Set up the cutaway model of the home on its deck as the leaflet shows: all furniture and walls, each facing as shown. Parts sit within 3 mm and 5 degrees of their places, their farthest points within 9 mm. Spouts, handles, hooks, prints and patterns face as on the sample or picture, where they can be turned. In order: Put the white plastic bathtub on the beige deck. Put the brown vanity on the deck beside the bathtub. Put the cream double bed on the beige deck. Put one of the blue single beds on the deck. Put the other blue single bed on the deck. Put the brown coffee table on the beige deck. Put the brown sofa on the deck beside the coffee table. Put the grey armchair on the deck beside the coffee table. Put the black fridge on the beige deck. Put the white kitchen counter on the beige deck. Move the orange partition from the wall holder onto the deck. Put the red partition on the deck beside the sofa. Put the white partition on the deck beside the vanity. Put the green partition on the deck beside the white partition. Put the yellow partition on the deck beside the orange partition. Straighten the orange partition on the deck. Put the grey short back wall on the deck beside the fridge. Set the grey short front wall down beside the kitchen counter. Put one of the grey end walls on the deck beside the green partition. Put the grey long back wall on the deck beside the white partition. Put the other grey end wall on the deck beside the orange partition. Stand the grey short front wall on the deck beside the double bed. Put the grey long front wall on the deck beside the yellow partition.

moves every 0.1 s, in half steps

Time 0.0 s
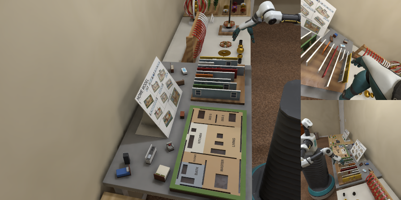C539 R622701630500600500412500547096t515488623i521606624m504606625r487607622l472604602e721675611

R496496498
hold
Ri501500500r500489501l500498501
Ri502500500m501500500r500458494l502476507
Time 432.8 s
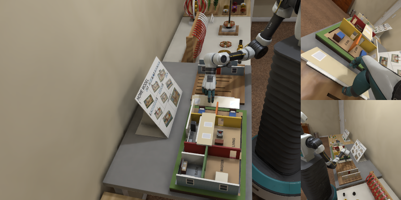C539 R563754565502600506474506404065t515508624i523587625m506589625r490541566l478540559e639710614

R510498486506500498500t500505500i500495500m500495500
R509498484506500498500t501500500i501500500
R509496484507500500500t500507500i500496500m500498500
R510496483507500500500t500499500i500499500m501500500
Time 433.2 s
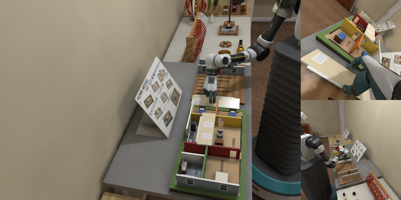C539 R565754562503599511474511404056t515513624i524584625m506584625r490541566l478540559e640711609

R511496485506500498500t500508500i500495500m500495500r500500499l500500499
R510498486506500498500t500498500i500499500m500499500r500499501l500499500
R508498487506500498500m500499500
Rr500500501
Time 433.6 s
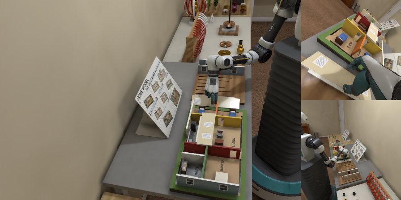C539 R566754560504599514474515405055t515512625i524582625m506583625r490540566l478539559e641711604

R504496495i500501500
hold
hold
hold
R503512501
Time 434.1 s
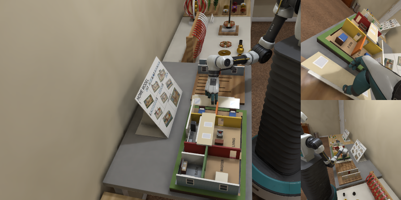C539 R566754560504599515474515405056t515511624i524583625m506583625r490540566l478539559e642711603

R503522501
R503522501
R502512499
R502508499
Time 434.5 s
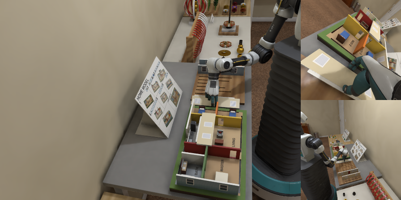C539 R567759560504599515474515405057t515511624i524583625m506583625r490540566l478539559e642712603

R502508499
hold
hold
hold
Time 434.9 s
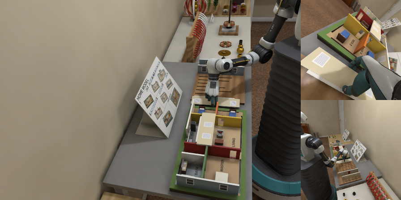C539 R566760560504599515474515405058t515510624i524583625m506583625r490540566l478539559e642712603

R503498505
R505498511
R507498517
R508498521
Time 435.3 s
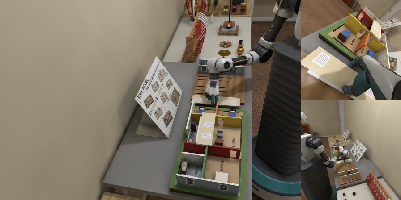C539 R567760562504599515474515405058t515510624i524583625m506583625r490540566l478539559e643712605

R508498526t500502500i500499500
R508498526
R510498525m500499500
R508496521
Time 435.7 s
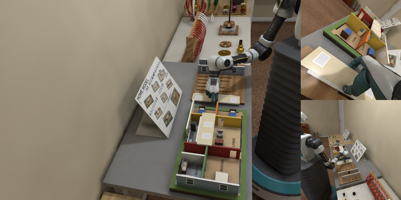C539 R569760568504599514474515405057t515511624i524583625m506583625r490540566l478539559e644712611

R505496514
hold
Rt500499500
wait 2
Rt500488500i500512500m500512500
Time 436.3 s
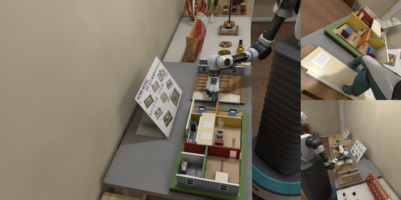C539 R569760569504599515474515405057t515511624i524583625m506583625r490540566l478539559e645712613

R503492498t500485500i500515500m500515500
R507482495
R517476493498500501500
R541478489494500502500
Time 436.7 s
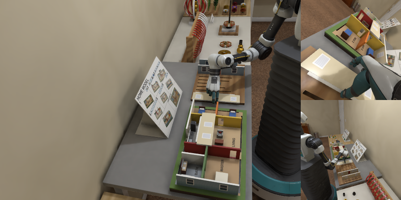C539 R570757568504599514474515405086t515496624i524597625m506597625r490540566l478539559e645712614

R569486487492498503500
R589492485490498502500
R596496484488500504500
R595498486487500502500
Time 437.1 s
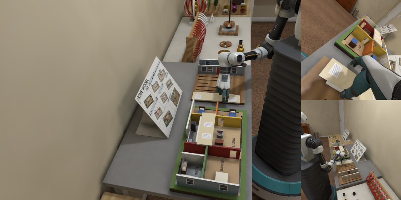C539 R586755565501600507474507404087t515496624i524597625m506597625r490540566l478539559e661714617

R586500487490500502500
R564504490491500501500
R542510490
R520508494497500499500
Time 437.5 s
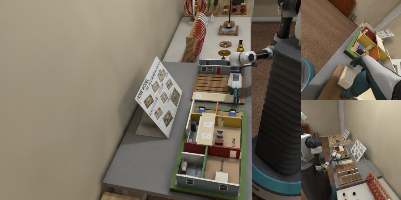C539 R600757563500600501474501403087t515496624i524597625m506597625r490540566l478539559e676713618

hold
hold
hold
R502498499
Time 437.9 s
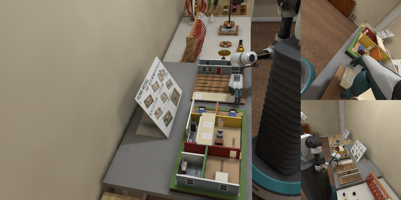C539 R601757563500600500474500403087t515496624i524597625m506597625r490540566l478539559e677713617

R502502499
R501510497
R501514497
R499514498
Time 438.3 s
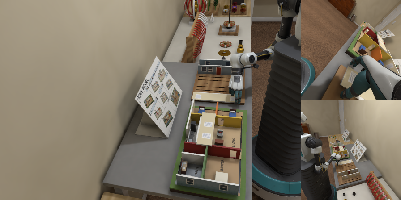C539 R601759563500600500474500403087t515496624i524597625m506597625r490540566l478539559e677713617

R499508498
hold
R501500497
hold
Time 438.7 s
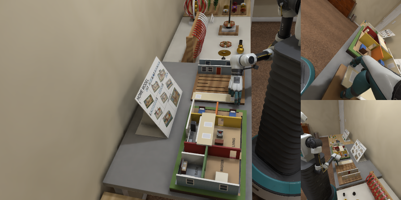C539 R601760563500600500474500403087t515496624i524597625m506597625r490540566l478539559e677713617

hold
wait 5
Rt500512500i500488500m500488500
hold
Rt500511500i500490500m500490500
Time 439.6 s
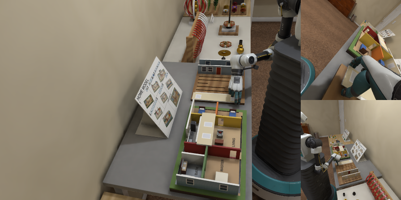C539 R601760563500600500474500403070t515503625i524588626m506588625r490540566l478539559e677713617

Rt500504500i500499500m500498500r500500499
R499500496t500508500i500498500m500497499r500500497l501501498
Rt501513500i499496500m500495499l501501497
Rr500500497
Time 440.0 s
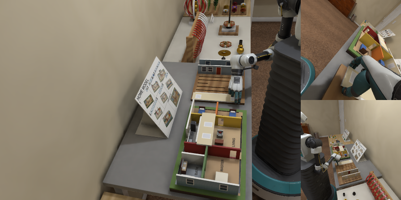C539 R601760563500600501474501403066t515505624i523586625m506586625r490540564l479540557e677713617

Rt500515500i500493500m500493500r500500497l501500498
Rr500500497l501500498
Rr500500497l500500498
Rr500500497l500500498
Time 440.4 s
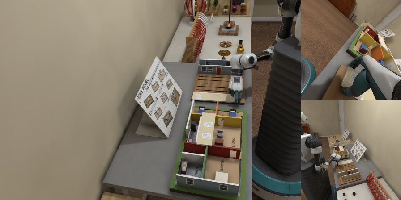C539 R601760563500600500474501403066t515505625i524586626m506586625r490540560l479540554e677714617

hold
Rr500501497l500501498
R502500506
R505498521498500501500
R507498539i499494500r500501499l500501499
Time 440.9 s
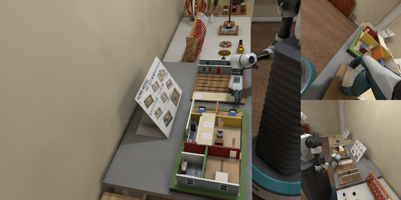C539 R601760565500600500474500403065t514506625i524586626m507586626r490541557l478541552e677713620

R506498551
R509500559t503512500m499488498r500501499l500501499
R510500564500500500500
R509500562
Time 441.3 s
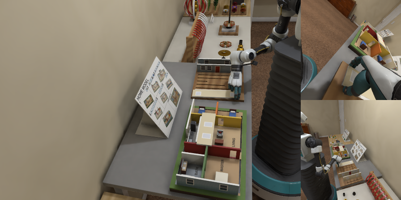C539 R603760575500600499474499403066t514508625i524588625m507589626r490542556l478542551e676707637

R508500560i499491500r499501500
R507500556
R502500555m500492499
R494500555
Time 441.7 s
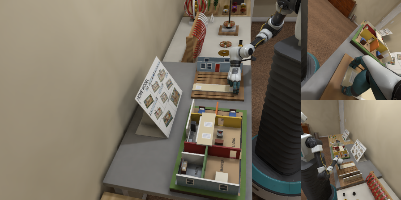C539 R604760588500600499474499403065t516506625i524587626m506587625r490543556l478542551e672696655

R484500555
R474500550
R464500547t499513499
R458500541
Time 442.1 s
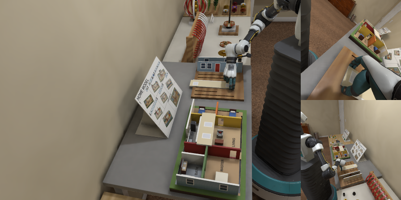C539 R599760598500600499474499403066t517506625i524587626m506587625r490543556l478542551e662683668

R455500536
R450500533
R446500528
R444500524
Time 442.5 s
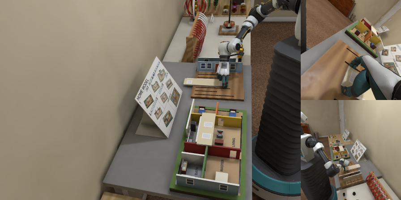C539 R590760605500600499474499403066t516506624i524586626m507587625r490543556l478542551e652677671

R443500520
R445500516
R448500512
R463500506
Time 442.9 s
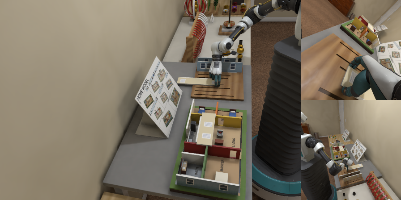C539 R579760609500600499474499403066t516506624i524586626m506586625r490543556l478542551e646679668

R480500502
Rt498514500i500493500
hold
hold
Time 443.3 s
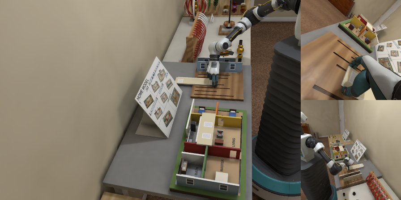C539 R577760610500600499474499404065t516506625i524586626m506586625r490543556l478542551e645680667

hold
hold
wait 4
R496500498
R493500500
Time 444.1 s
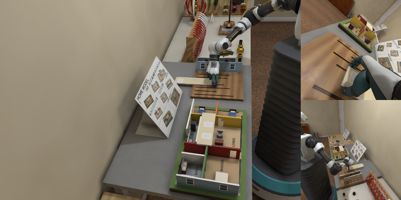C539 R576760610500600500474499404066t515506625i524586626m506586625r490543556l478542551e645680667

R490500500
R490498500
hold
hold
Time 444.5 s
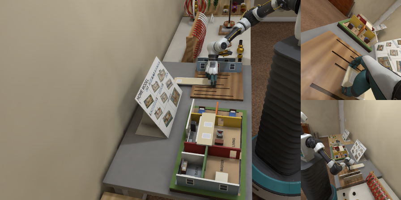C539 R574760610500600499474499403066t515506625i524586626m506586625r490543556l478542551e644680666

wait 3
Rt500511500i500495500m500495500
Rt500504500i500498500m500498500
Rt500499500i500501500m500501500
Rt500497500i500503500m500503500
R501496497t500496500i500505500m500505500
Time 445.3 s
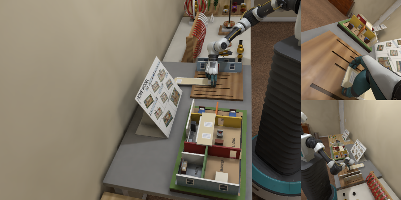C539 R574760610500600499474499403070t515503624i524588626m506588625r490543556l478542551e644680666

R501492497t500495500i500506500m500507500r500499502l500498504
R501482497t500498500r500498506l500499503
R501476497m500502500r500499504l501498505
Rl501500503
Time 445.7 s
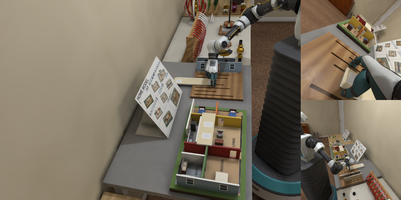C539 R574757610500600499474499403079t514500624i524593626m506594625r490541561l478540555e643677668

R501492497r500500502l500500503
Rl500500502
Rr500500502
Rr500500502l501500501
R500486500t501512500i500489500m500488500r500499503l501499502
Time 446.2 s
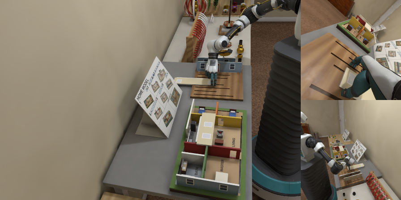C539 R574757610500600499474499403078t514500624i524593626m506593625r490541564l478540558e643677668

R500466500
R487444502498498501500t500511500i500490500m500488500
R462430509494498502500t500510500i500489500m500488500
R438430516490498502500t500510500i500489500m500490500
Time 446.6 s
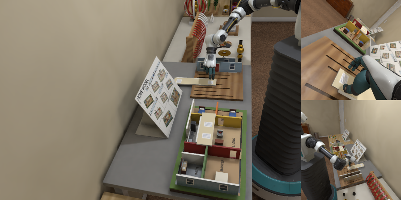C539 R569746612499600497475497403046t515516625i524577626m506576625r490540566l479539560e636663673

R420436521487498502500t500508500i500494500m500495500
R423450519487496502500t500503500i500496500m500497500
R440464515490496502500t500499500m500499500
R464478508494498502500t500504499i499496499m500496499l500501499
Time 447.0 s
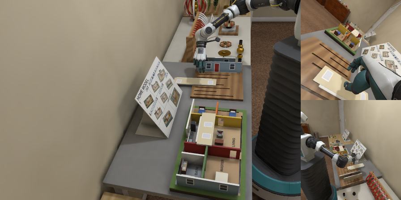C539 R555737615497599488477488403036t515520625i524571626m506571625r490540566l479539560e629661670

Rt500502500i499500500m500499500l500501500
R499494498i500501500m500501500
hold
Rm500501500
Rl500499500
hold
